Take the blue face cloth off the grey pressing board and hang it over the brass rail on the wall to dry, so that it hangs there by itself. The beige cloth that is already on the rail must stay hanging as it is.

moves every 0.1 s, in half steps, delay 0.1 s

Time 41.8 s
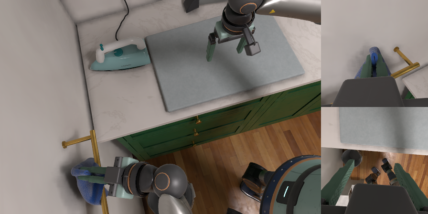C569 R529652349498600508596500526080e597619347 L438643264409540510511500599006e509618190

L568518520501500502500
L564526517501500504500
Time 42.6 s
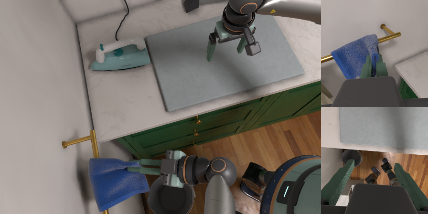C569 R529652349498600508596500526080e597619347 L462659271406532510511500599006e511617199

L496560498502500513500
L488556496502502513500
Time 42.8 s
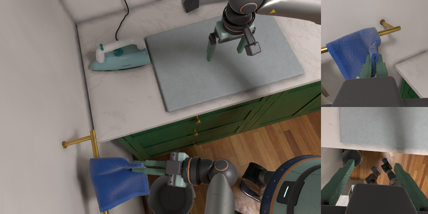C569 R529652349498600508596500526080e597619347 L463665271404528510510500599006e509619203

L481550493501500512500
L477542494501500509500
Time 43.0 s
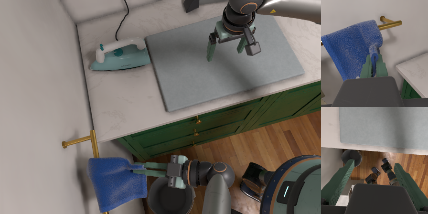C569 R529652349498600508596500526080e597619347 L462672271403521511511500599006e508622206

L472536494501500509500
L470530491501500509500
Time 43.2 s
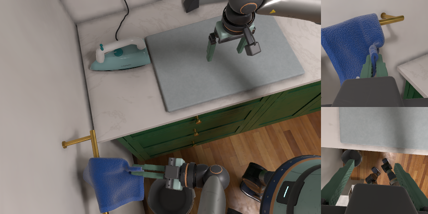C569 R529652349498600508596500526080e597619347 L459677270402518511511500599006e506625208

L470524491501500509500
L473520492500500507500
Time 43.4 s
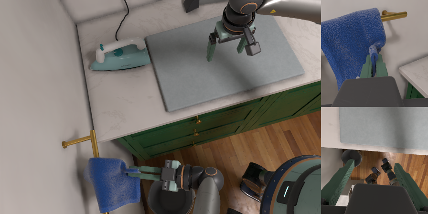C569 R529652349498600508596500526080e597619347 L457680270402515511511500599006e504627209

L485514496501500504500
hold
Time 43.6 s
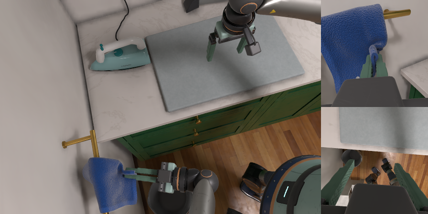C569 R529652349498600508596500526080e597619347 L453683268401511511511500599006e503630210

hold
hold
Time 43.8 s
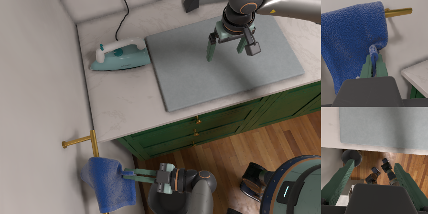C569 R529652349498600508596500526080e597619347 L452684268401510511511500599006e503630210

hold
hold
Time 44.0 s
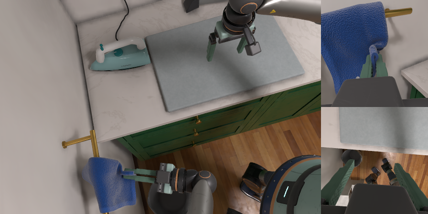C569 R529652349498600508596500526080e597619347 L452684268401510511511500599006e503630210

hold
hold
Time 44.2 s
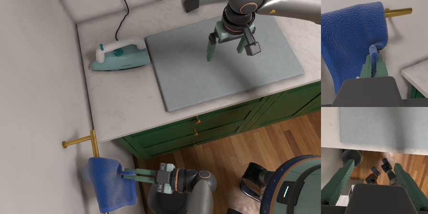C569 R529652349498600508596500526080e597619347 L452684268401510511511500599006e503630210

hold
hold
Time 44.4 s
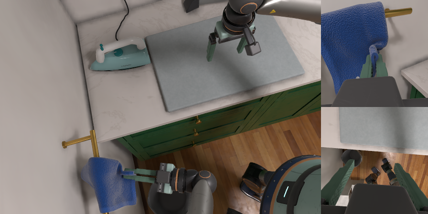C569 R529652349498600508596500526080e597619347 L452684268401510511511500599006e503630210

hold
hold
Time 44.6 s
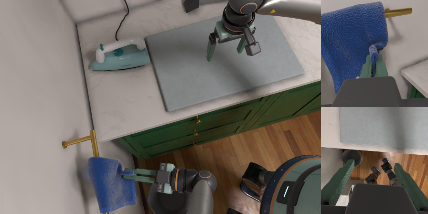C569 R529652349498600508596500526080e597619347 L452684268401510511511500599006e503630210

hold
hold
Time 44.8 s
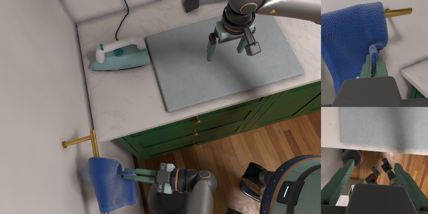C569 R529652349498600508596500526080e597619347 L452684268401510511511500599006e503630210

hold
hold
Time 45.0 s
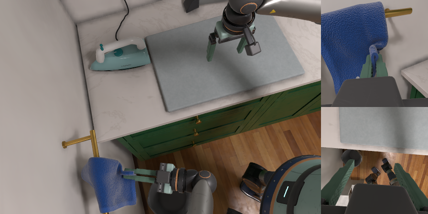C569 R529652349498600508596500526080e597619347 L452684268401510511511500599006e503630210

hold
hold
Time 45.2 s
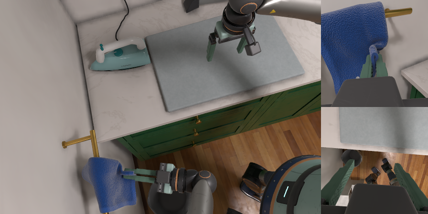C569 R529652349498600508596500526080e597619347 L452684268401510511511500599006e503630210

hold
hold
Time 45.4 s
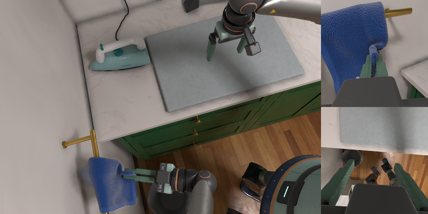C569 R529652349498600508596500526080e597619347 L452684268401510511511500599006e503630210

L500500500500500500534
hold
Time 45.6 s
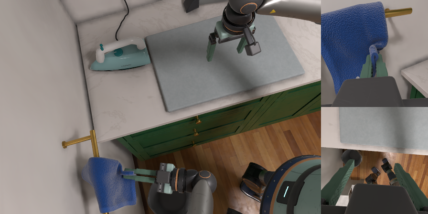C569 R529652349498600508596500526080e597619347 L452684268401510511511500599006e503630210

hold
hold
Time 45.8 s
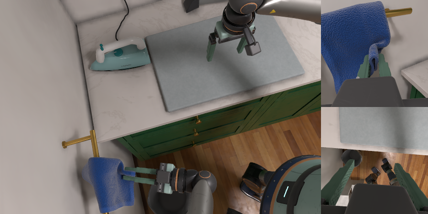C569 R529652349498600508596500526080e597619347 L452684268401510511511500599018e503630210

hold
hold
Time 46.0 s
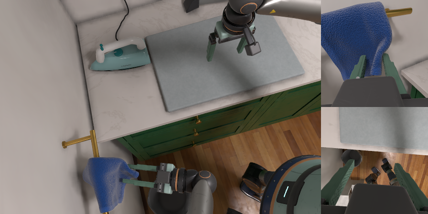C569 R529652349498600508596500526080e597619347 L452684268401510511511500599036e503630210

L507500500499500498500
L523502502498500494500
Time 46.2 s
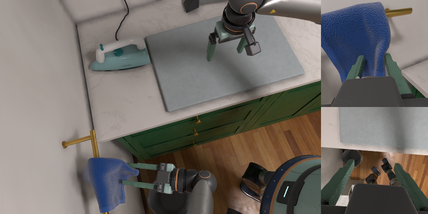C569 R529652349498600508596500526080e597619347 L452684268401510511511500599040e503630210

L540502502498498489500
L553502503498498487500
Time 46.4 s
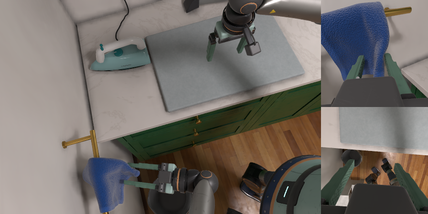C569 R529652349498600508596500526080e597619347 L454684268401513511511500599040e503630210

L567502506499500481500
L581500506498500472500
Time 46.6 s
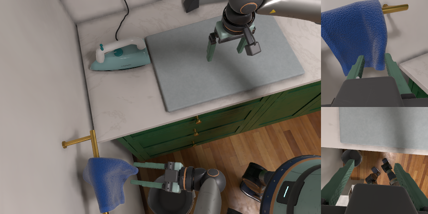C569 R529652349498600508596500526080e597619347 L460684269402518510510500599040e504628210

L585498506496500469540
L581498506496500472500
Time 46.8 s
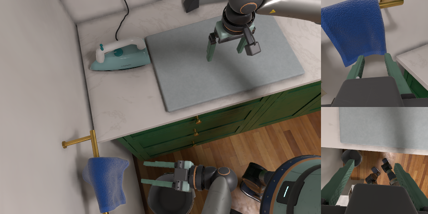C569 R529652349498600508596500526080e597619347 L469684269404528510510500599040e505626210

L568500505497500473500
L550500503497500481500
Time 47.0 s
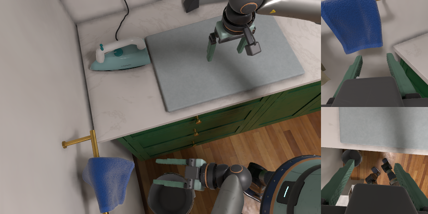C569 R529652349498600508596500526080e597619347 L478684270408538510511500599053e507624210

L527500501498500489500
L511500502
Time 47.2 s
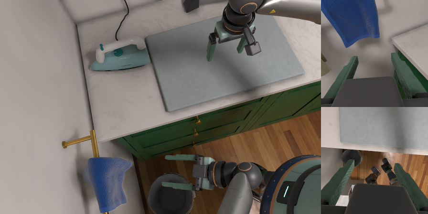C569 R529652349498600508596500526080e597619347 L484684271411545510511500599071e507623210

hold
hold
